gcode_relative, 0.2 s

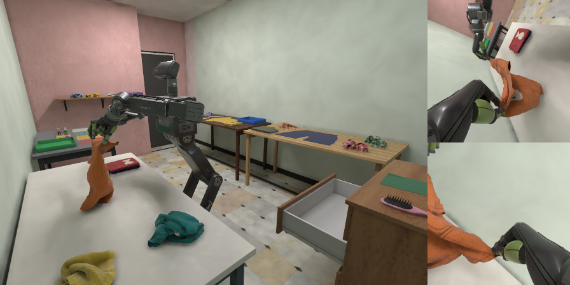R 494 -86 1092, 47 10 -88, 85 20 48, 0, tips 12 51 123, 22 49 125, 2 52 128, -13 47 122, -28 49 110. L 490 230 1127, 45 0 -90, 1 100 1, 0, tips 15 -41 125, 16 -56 127, 6 -45 63, -10 -43 56, -22 -42 51. Base. Camera 634 1254 1370, -57 -77 -27, -80 60 -2

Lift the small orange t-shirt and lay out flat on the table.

T1 G91 G1 X16.9 Y-2.3 Z23.7 A0.5 B-1.4 C0.5 S0.0
T2 G91 G1 X17.3 Y-1.7 Z24.4 A0.3 B-1.0 C0.0 S0.0
